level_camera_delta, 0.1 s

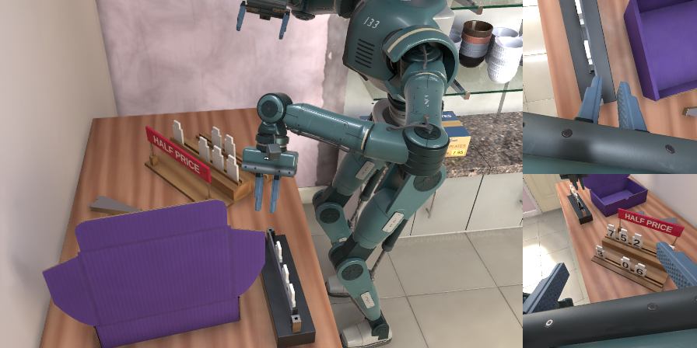R -4 598 1424, -20 43 -88, -98 -14 15, 110. L 8 751 854, -9 90 -43, -98 0 22, 20. Base. Camera 925, 0 61 79, 100 0 0

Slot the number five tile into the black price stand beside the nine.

R500500500 L477500548501545500500 B500500500
